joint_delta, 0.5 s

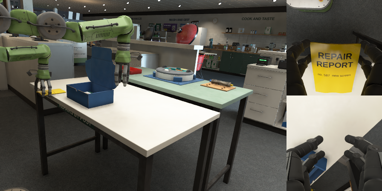R joints 12 5 69 27 135 126 -97, 562 -305 172, -1 0 -100, -76 -64 1, 43, tips 18 -30 147, 18 29 146, -18 30 146, -18 -29 146. L joints 10 -22 43 72 40 -120 -59, 393 252 6, -9 0 -100, 0 100 0, 100, tips 18 60 147, 18 -56 147, -18 -55 147, -18 59 147. Torso joints 794. Base. Camera -56 -1027 389, 70 65 -28, 69 -72 7

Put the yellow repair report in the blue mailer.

R500500500500500500500501t500499500i500500500m500500500 L500495510504507488507482t500497501i500506500m500507501r500491501 B500500500
